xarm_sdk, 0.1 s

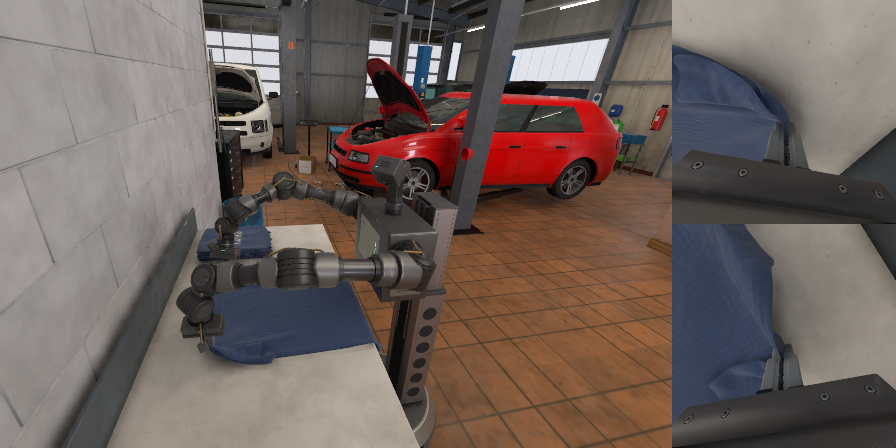R 692 -175 60, 11 30 -95, 94 -34 0, 3. L 697 206 62, -2 -32 -95, 100 -6 0, 3. Base. Camera 506 1004 805, -21 -89 -40, -98 21 4
right.set_servo_cartesian([692.5, -175.1, 60.3, 180.0, -18.8, 69.9])
right.set_gripper_position(20)
left.set_servo_cartesian([697.4, 206.2, 62.4, 180.0, 18.6, 86.5])
left.set_gripper_position(26)
base.move(0.0, 0.0, 0.0)

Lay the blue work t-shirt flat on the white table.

right.set_servo_cartesian([698.9, -175.9, 56.1, 180.2, -18.3, 75.8])
right.set_gripper_position(0)
left.set_servo_cartesian([705.3, 206.3, 57.1, 179.7, 18.3, 87.2])
left.set_gripper_position(46)
